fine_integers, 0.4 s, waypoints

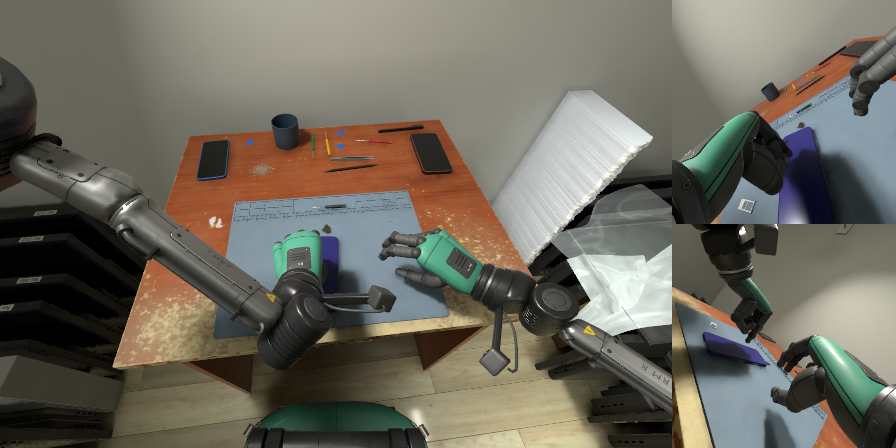R 395 -104 819, 41 53 -74, 45 59 67, 31, tips 15 24 124, 24 70 125, 6 70 125, -10 40 66, -22 39 59. L 403 38 809, 35 -4 -94, -93 -15 -34, 0, tips 21 -44 80, 17 -47 124, 6 -44 74, -10 -40 67, -22 -39 60. Base. Head 0 44. Camera 148 0 1259, 60 0 -80, 0 -100 0
39466,-10406,81892,8742,25932,9941,3076,1506,2420,12422,2375,6982,12524,626,7012,12541,-966,4010,6580,-2161,3853,5927,40285,3819,80864,-21999,19021,-4334,0,2117,-4411,8042,1730,-4713,12431,624,-4357,7410,-1015,-4034,6653,-2248,-3884,5969,0,0,0,25,7664

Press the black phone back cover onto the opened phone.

39412,-10379,81881,8739,25931,9946,3091,1513,2334,12397,2352,6934,12522,624,7019,12499,-951,4027,6633,-2126,3946,5925,40263,3848,79197,-22049,18989,-4367,0,2124,-4396,8080,1726,-4656,12419,647,-4342,7482,-978,-4001,6677,-2215,-3866,6033,-61,-2,0,38,7662
